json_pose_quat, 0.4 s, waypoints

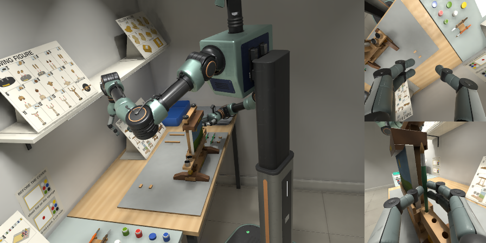R 390 -81 209, 11 99 3, 99 -11 0, 4, tips 0 -11 145, 12 10 146, -12 10 146. L 409 434 417, 0 0 -100, 35 94 1, 41, tips 0 29 145, 12 -29 147, -12 -28 146. Base. Camera -661 1116 992, 64 -64 -42, -74 -65 -15
{"right": {"position": [0.390, -0.081, 0.209], "rotation": [0.481, -0.519, -0.465, -0.532], "gripper": 0.004, "thumb": [0.000, -0.011, 0.145], "index": [0.012, 0.010, 0.146], "middle": [-0.012, 0.010, 0.146]}, "left": {"position": [0.409, 0.434, 0.417], "rotation": [0.001, 0.176, 0.984, 0.003], "gripper": 0.041, "thumb": [0.000, 0.029, 0.145], "index": [0.012, -0.029, 0.147], "middle": [-0.012, -0.028, 0.146]}, "base": [0.000, 0.000, 0.000]}

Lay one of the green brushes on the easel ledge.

{"right": {"position": [0.390, -0.081, 0.198], "rotation": [0.484, -0.518, -0.462, -0.533], "gripper": 0.000, "thumb": [0.000, 0.009, 0.135], "index": [0.012, -0.007, 0.138], "middle": [-0.012, -0.006, 0.139]}, "left": {"position": [0.409, 0.435, 0.417], "rotation": [0.000, 0.176, 0.984, 0.003]}}
